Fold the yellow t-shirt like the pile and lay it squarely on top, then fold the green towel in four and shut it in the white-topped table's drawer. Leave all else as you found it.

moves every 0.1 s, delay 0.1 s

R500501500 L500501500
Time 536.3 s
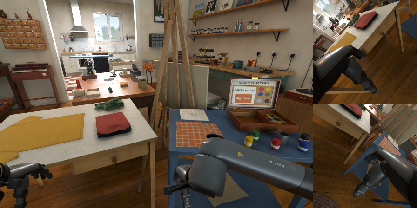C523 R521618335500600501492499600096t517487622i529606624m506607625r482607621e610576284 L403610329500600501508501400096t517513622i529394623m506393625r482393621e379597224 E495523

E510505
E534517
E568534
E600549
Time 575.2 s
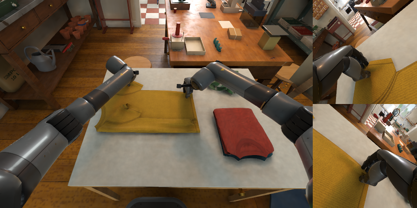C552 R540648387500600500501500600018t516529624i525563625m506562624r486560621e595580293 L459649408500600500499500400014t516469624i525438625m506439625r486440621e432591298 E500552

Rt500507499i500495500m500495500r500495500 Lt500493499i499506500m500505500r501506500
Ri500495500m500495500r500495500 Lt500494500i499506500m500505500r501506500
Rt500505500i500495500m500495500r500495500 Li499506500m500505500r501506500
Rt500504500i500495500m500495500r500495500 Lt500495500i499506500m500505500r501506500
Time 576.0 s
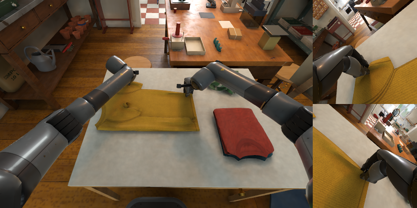C552 R540648387500600500501500600001t516535624i524554626m506552625r487549621e595580293 L459649408500600500499500400000t516463625i524447626m506448625r487452621e432591298 E500552

Rt501509497m500496498 Lt502485495i499510497m500504498
Rt502516495i499492497m500495497 Lt502481494i499511496m500505497
Rt502521494i499492497m500495497 Li499511496
hold
R501504500 L499505500
R501504500
Rm500494497
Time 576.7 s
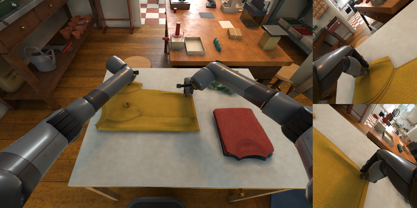C552 R540648387500600500501500600000t516535625i524550625m506551625r487548621e595580293 L459649408500600500499500400000t516462625i524448625m506449625r487453621e432591298 E500552

hold
L499504500
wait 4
L499505500
hold
R501505500
L499504500
hold
hold
R501504500
hold
hold
L499503499
R501503500 L499502499
R501502500 L499500499
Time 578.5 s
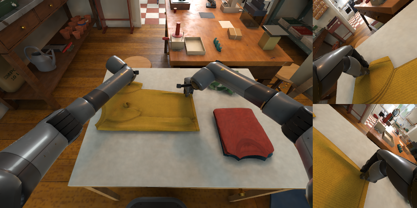C552 R540648387500600500501500600000t516535625i524550625m506551625r487548621e595580293 L459649408500600500499500400000t516462625i524448625m506448625r487453621e432591298 E500552

R501501500 L499497498
R501500500 L500493497
R501498499 L500489495
R501496498 L500487493
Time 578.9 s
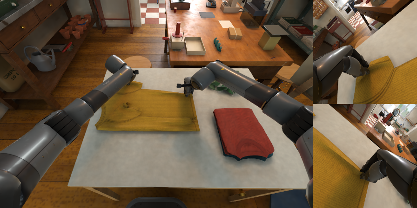C552 R540648386500600500501500600000t516535625i524550625m506551625r487548621e595579292 L459647407500600500499500400000t516462625i524448625m506448625r487453621e429592296 E500552

R501494498 L500485492
R500493498 L500483490
R499493498 L501482488
R500492496 L500481486
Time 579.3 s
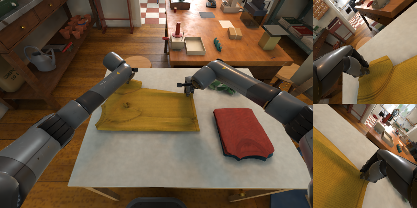C552 R540646385500600500501500600000t515535625i524550625m506551625r487548621e596579292 L459641403500600500499500400000t516462625i524448625m506448625r487453621e426593294 E500552

R500492495 L500481483
R500492494 L500481481
R499493493 L500483479
R500494493 L500485478
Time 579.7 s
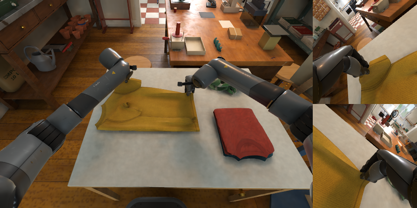C552 R540642383500600500501500600000t515535625i524550625m506551625r487548621e599577291 L459632395500600500499500400000t516462625i524448625m506448625r487453621e418596289 E500552

R500495492 L500487478
R500496491 L500489477
R500496491 L500490476
R499497490 L500493475e487504487
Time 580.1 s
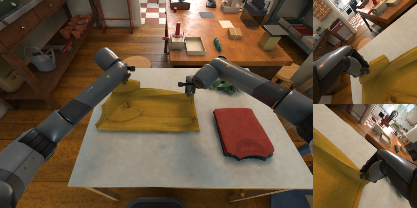C552 R540640379500600500501500600000t515535625i524550625m506551625r487548621e601576289 L459626385500600500499500400000t516462625i524448625m506448625r487453621e413598283 E500552

R499498490 L500496475e487504486
R500499491 L500500475
R500500491 L500504475
R500502490 L500508474
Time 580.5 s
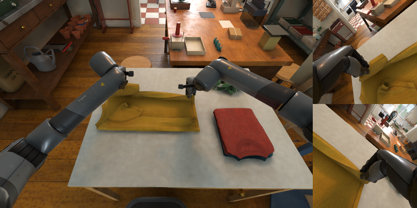C552 R540639376500600500501500600000t515535625i524550625m506551625r487548621e604575287 L459625374500600500499500400000t516462625i524448625m506448625r487453621e408601277 E500552

R500502490 L500510474
R500502491 L500512475
R500503492 L500513476
R500504492 L500515478
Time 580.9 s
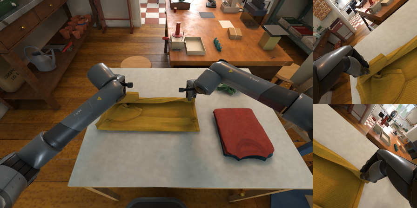C552 R540640372500600500501500600000t515535625i524550625m506551625r487548621e605575285 L459630364500600500499500400000t516462625i524448625m506448625r487453621e405605268 E500552

R500504493 L500517479
R500504494 L499518481
R500504494 L499517484
R500504495 L500516487
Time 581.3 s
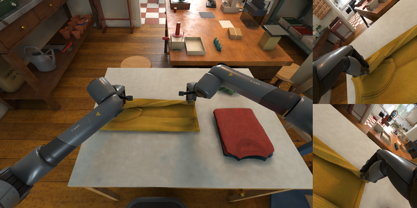C552 R540642369500600500501500600000t515535625i524550625m506551625r487548621e606576284 L459637355500600500499500400000t516462625i524448625m506448625r487453621e403607260 E500552

R500504496 L500514489
R500503497 L500511492
R500502498 L500508494
R500502498 L500506496
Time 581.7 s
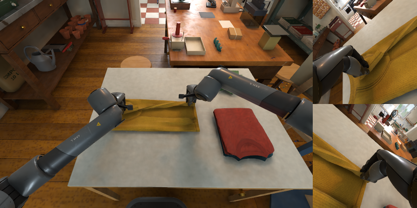C552 R540643367500600500501500600000t515535625i524550625m506551625r487548621e607576283 L459643351500600500499500400000t516462625i524448625m506448625r487453621e403608255 E500552

L500504497e497498498
hold
hold
L500500500
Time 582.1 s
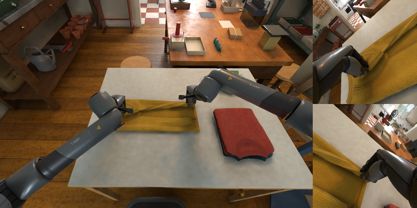C552 R540644367500600500501500600000t515535625i524550625m506551625r487548621e607576283 L459644350500600500499500400000t516462625i524448625m506448625r487453621e402608255 E500552

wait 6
Lm500504498r500499500
R500500499499500500500t502510497i500500499m500502499r499507501 L500500499499500500500t502491497i500502499m500498499r499493501
R500500499498500500500t502495499i501513501m500510499r498521502 L500500498498500500500t501507499i501489501m500485501r498480502
R500500499498500500500t501486499i502522500m500524501r498521500 L500499498498500500500t501516499i501485500m500482500r498479500
R500500498497500500500t501483499i502522499m500520500r499514499 L500499498497500500500t501518499i502480500m500486500r499485500
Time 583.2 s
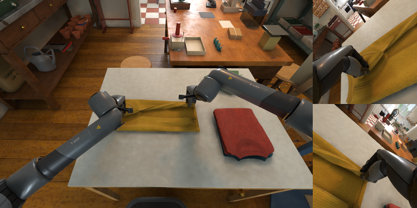C552 R540644366500600498501502600005t517535624i524555626m506557625r486560623e606576284 L459644349500600498499498400004t516464624i524445626m506440625r486440622e402608255 E500552

R500500497495499500500t500488500i501514499m500512500r499507498 L500499497496500500500i501485499m500490499r499492499
R500499497495499500500r500505499 L500499497495500501500t500505499i501491498m500495499r500495500
R499499497495500500500t500499500 L501499497494500501500t500501500
R499500497494500500500i500499500 L501500496494500500500m500499500
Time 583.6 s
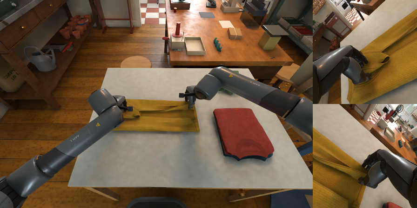C552 R540644365500600492500508600037t517520624i526573625m506573625r485572621e606576285 L459644348499600492499492400035t517479623i526428625m506428624r485428621e402607258 E500552

R500500497494500500500 L500500496494500500500
R501500497495500500500 L499499497495500500500
R500500498495500500500 L500499497495500500500
R500500498496500500500 L500500497496500500500
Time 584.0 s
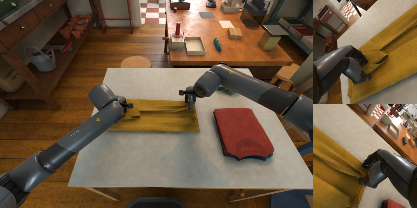C552 R540644363500599484500516599036t517520623i526572625m506573625r485573621e605575286 L459644346500599484499484401036t517480624i526427624m506427625r485427621e403607260 E500552

R500500499497500500500 L500500498497500500500
R500500499
R500500499499500500500 L500499500499500500500
L500500500
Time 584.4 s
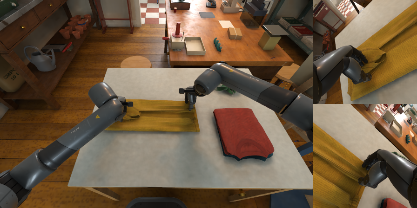C552 R540644363500598480500520598036t517520623i526572625m506573625r485573621e604575286 L459644345499598480499480402036t517480624i526427624m506427625r485427621e403607260 E500552

R500500500
hold
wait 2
R500500499 L500500498
R500500497 L500500496
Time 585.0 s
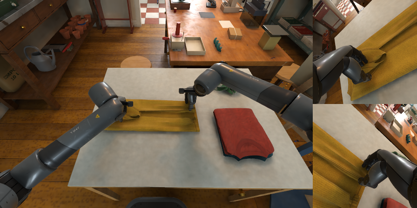C552 R540644363500598479500521598036t517520623i526572625m506573625r485573621e604575287 L459644345500598479499479402036t517480624i526427624m506427625r485427621e403607260 E500552

R501501493 L500500493
R501501489 L500499490
R500500486 L500500486
R500500484e507502491 L500500484
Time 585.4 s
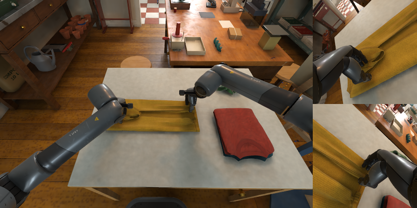C552 R540644359500598479500521598036t517520623i526572625m506573625r485573621e606575284 L459644342500598479499479402036t517479624i526427624m506427625r485427621e402607257 E500552

R500500481 L501500482
R500499480500501501500 L501499481
R500498483 L500499482
R499497486502500500500 L500498485501500500500
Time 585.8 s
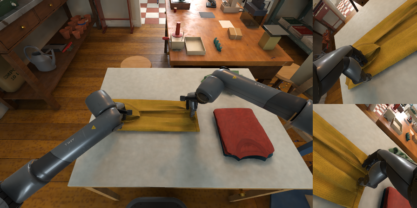C552 R541644351499598480501520598036t517520623i526572625m506573625r485573621e610575280 L459643334500598480499480402036t517479624i526427624m506427625r485427621e400608251 E500552

R499495488503500500500 L500497488503500500500
R499493489504500500500 L500494489505500500500
R500489490505500500500 L500490489505500500500
R500486489505500500500 L500488490505500500500
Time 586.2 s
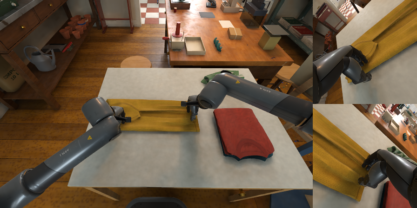C552 R540642346499599485501515599036t517520623i526572625m506573625r485573621e613572277 L459641329500599485500485401036t517479624i526427624m506427625r485427621e398607245 E500552

R500484490505500500500 L500485491505500500500
R500482492505500500500 L500482492506500500500
R500480494505500500500 L500480493505500500500
R499479495505500499500 L500479495505500500500e494495497
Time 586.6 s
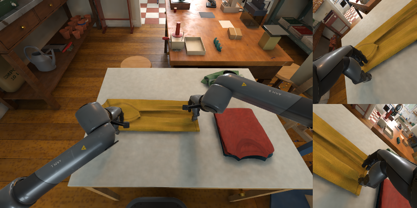C552 R540636343499600492501508600036t517520623i526572625m506573625r485573621e616569274 L459636326500600492500492400036t517479624i526427624m506427625r485427621e397607242 E500552

R500481497504500499500 L500481497504500500500
R500483498503500500500 L500484498503500500500
R500488499502500500500 L500489499502500500500
R500493500 L500493499502500500500
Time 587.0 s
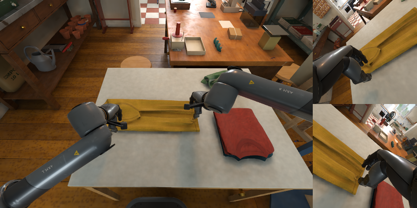C552 R541628342500600499501501600036t517520623i526572625m506573625r485573621e618565272 L459627324500600498500498400036t517479624i526427624m506427625r485427621e395605241 E500552

R500497500501500500500
R500499500 L500499500
hold
hold
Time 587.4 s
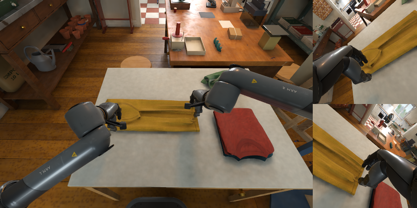C552 R540626342500600500501500600036t517520623i526572625m506573625r485573621e618564272 L459626324500600500500500400036t517479624i526427624m506427625r485427621e395605241 E500552

B500500505
B500500518
R499500500 B500500537
B500500554
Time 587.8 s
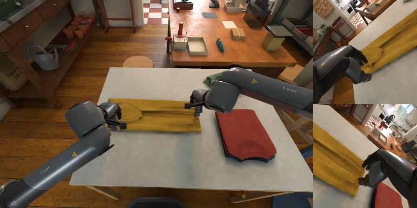C552 R540626342499600500501500600036t517520623i526572625m506573625r485573621e619564271 L459625324500600500500500400036t517479624i526427624m506427625r485427621e394605243 E500552

L498500500 B500500562
R498499500500499500500 L498500500 B500500562
B500500554
R501500500500500500500 B500500540
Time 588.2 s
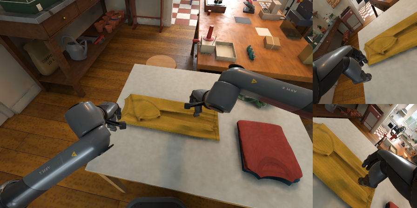C552 R540626342499600500500500600036t517520623i526572625m506573625r485573621e618564272 L459626324500600500500500400036t517479624i526427624m506427625r485427621e395605241 E500552

B500500520
L501500500
R502500499 L502500500
hold
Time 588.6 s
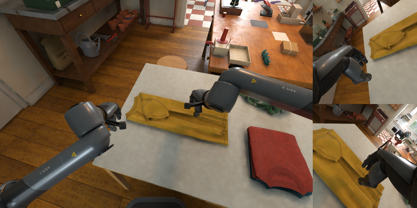C552 R540626342500600500501500600036t517520623i526572625m506573625r485573621e618564272 L459626324500600500500500400036t517479624i526427624m506427625r485427621e395605241 E500552

hold
hold
hold
hold
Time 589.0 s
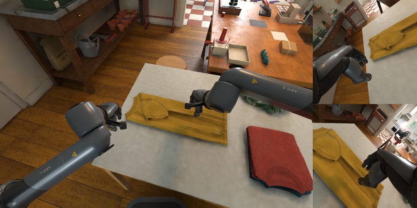C552 R540626342499600500501500600036t517520623i526572625m506573625r485573621e618564272 L459626324500600500500500400036t517479624i526427624m506427625r485427621e395605241 E500552

hold
R498500499500500501500
R495500498498501503500
R490500496497501506500
R486501494496501509500e499501501
R481500491494502512500e499500502
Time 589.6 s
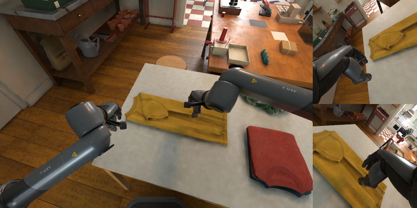C552 R537626340493600497502503600036t517520623i526572625m506573625r485573621e618565272 L459626324500600500500500400036t517479624i526427624m506427625r485427621e395605241 E500552

R477498490492504515500e498501503
R472496489490505518500e498502503
R468493488488506521500e498505502
R465488488487507524500e497504503
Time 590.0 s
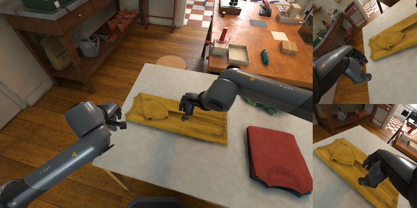C552 R526625335470594486505517598036t517520623i526572625m506573625r485573621e617565273 L459626324500600500500500400036t517479624i526427624m506427625r485427621e395605241 E500552

R463484489485509526500e497503504
R462478491483511528500e497503504
R462472494481513530500e496507503
R464467498478515531500e496506504
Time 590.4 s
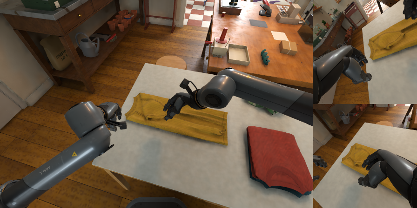C552 R506614330429565472507546589036t517520623i526572625m506573625r485573621e616568275 L459626324500600500500500400036t517479624i526427624m506427625r485427621e395605241 E500552

R468462504476517533500e496505504
R472457512474519534500e496506504
R477455520472520534500e495508504
R483455527470522534500e494507505
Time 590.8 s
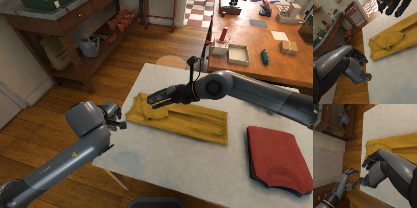C552 R492594334403512480497578563036t517520623i526572625m506573625r485573621e613570278 L459625324500600500500500400036t517479624i526427624m506427625r485427621e395605241 E500552

R490456534469523535500e494507505
R497459540468523535500e494507505
R503464544467523534500e493507506
R508472546466523532500e492507507
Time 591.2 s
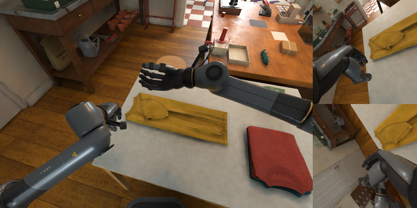C552 R489577349407467514472591531036t517520623i526572625m506573625r485573621e611572280 L459626324500600500500500400036t517479624i526427624m506427625r485427621e395605241 E500552

R512482547465523531500e492508507
R516494547464523529500e491508507
R519508545462523527500
R519520541461523525500
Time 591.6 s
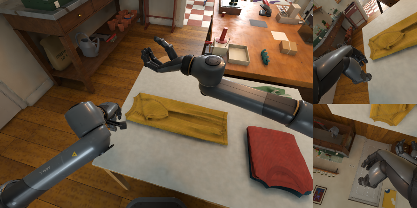C552 R497571374444455569434575495036t517520623i526572625m506573625r485573621e607575284 L459626324500600500500500400036t517479624i526427624m506427625r485427621e395605241 E500552

R519532535460523522500e491506507
R517540527459522520500e491507506
R514548516458521518500e491505507
R512549508458521516500e491502508
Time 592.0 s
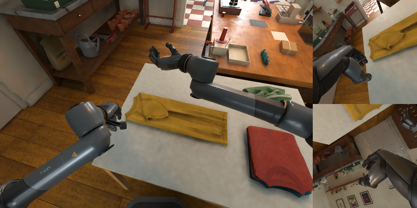C552 R505588388480497598412544484036t517520623i526572625m506573625r485573621e603578287 L459626324500600500500500400036t517479624i526427624m506427625r485427621e395605241 E500552

R509548499458521515500e491501508
R507544494459520513500e490500509
R505538492461520511500
R504530492464519510500
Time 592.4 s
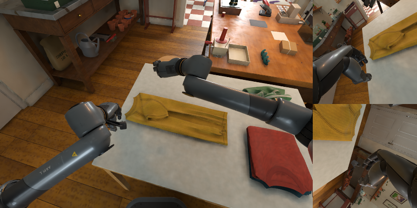C552 R510609387504553585402518493036t517520623i526572625m506573625r485573621e599578290 L459626324500600500500500400036t517479624i526427624m506427625r485427621e395605241 E500552

R503521492467518510500e487501510
R502514493469517510500e486503509
R499508492471516510500e486502510
R496503491473514509500e486500510
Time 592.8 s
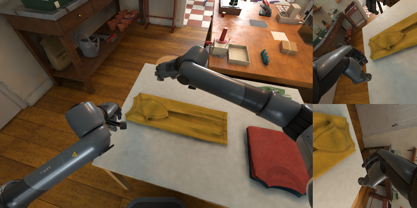C552 R511617383511584554401506511036t517520623i526572625m506573625r485573621e595579293 L459626324500600500500500400036t517479624i526427624m506427625r485427621e395605241 E500552

R494500490475511508500e487500509
R492497489478508507500e488499508
R492496489481506506500e490500506
R493495490484505506500
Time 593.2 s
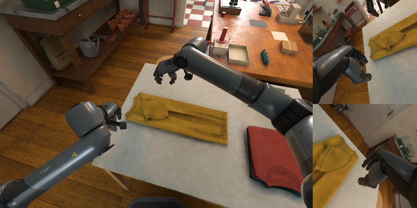C552 R508617377506598520403501525036t517520623i526572625m506573625r485573621e589578297 L459626324500600500500500400036t517479624i526427624m506427625r485427621e395605241 E500552

R494495491487504505500
R495496493491503503500
R496497495494501502500
hold
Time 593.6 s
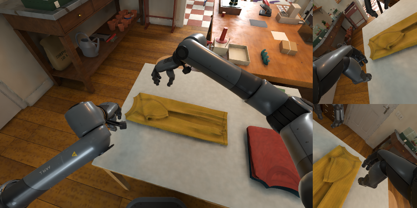C552 R505616373500600501404500530036t517520623i526572625m506573625r485573621e586578299 L459625324500600500500500400036t517479624i526427624m506427625r485427621e395605241 E500552

R500500500499500500500
R500500500
hold
hold
R499500500t500496500i500505500m500504499r500504500 L500500501500501500500t500504500i500496500m500496500r500496500
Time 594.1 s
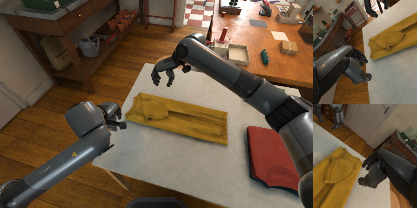C552 R505616373500600500404500530036t517520623i526572625m506573625r485573621e586578299 L459625324500600500500500400036t517479624i526427624m506427625r485427621e395605241 E500552

R498500500 L501500502500503500500
R497501501m500503500 L502500503500505500500
R495502502i500501500 L502500504500507500500
R493503502 L503500506500511500500
